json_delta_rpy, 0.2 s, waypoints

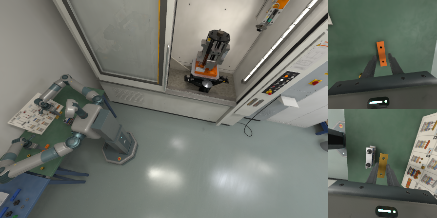R 567 -56 157, 0 0 -100, 100 -1 0, 27. L 578 323 47, 0 0 -100, -100 1 0, 44. Base. Camera -731 395 1460, 5 -52 -85, -98 -18 5

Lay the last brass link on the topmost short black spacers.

{"right": {"position": {"x": -35.9, "y": 4.7, "z": -1.4}, "rotation": {"roll": 0.0, "pitch": -0.1, "yaw": -0.3}, "grip": 0.12}, "left": {"position": {"x": -0.1, "y": 0.1, "z": 0.0}, "rotation": {"roll": -0.2, "pitch": -0.2, "yaw": 0.6}}, "base": {"forward": 0.1, "left": -0.4, "turn_left": 0.0}}
